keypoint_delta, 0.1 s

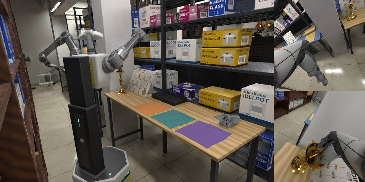R -213 320 2004, 0 100 -1, -41 1 91, 17, tips 16 33 134, 25 66 135, 6 66 135, -11 47 60. L -910 327 1900, 0 100 0, -55 0 -83, 104, tips 9 10 133, 25 -112 135, 7 -113 135, -11 -113 131. Base. Camera 597, -2 28 96, 100 6 0

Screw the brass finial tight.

R500500500489500515508499489t502536484i498482493m500483492r500499500 L500500500 B500500500
